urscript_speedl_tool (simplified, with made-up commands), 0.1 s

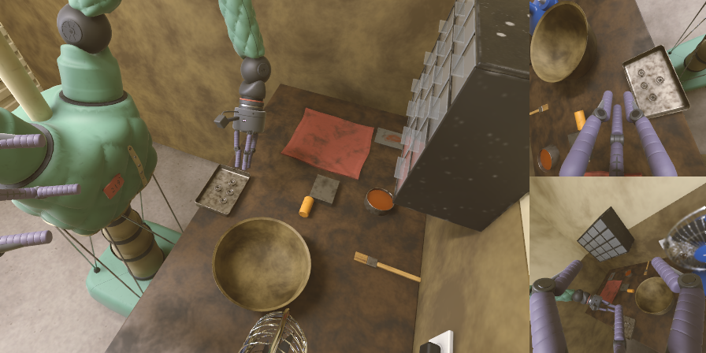R -226 289 209, 98 7 18, 17 12 -98, 102. L -42 636 551, -13 79 -60, -95 8 30, 20. Camera 767, 2 78 62, 100 -2 0

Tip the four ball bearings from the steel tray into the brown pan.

right: speedl(in_tool([0.000, 0.000, 0.000, 0.00, 0.00, 0.00]), a=5)
right: rq_move(0)
left: speedl(in_tool([-0.009, 0.005, 0.091, -0.29, -0.10, 0.06]), a=5)
left: rq_move(206)
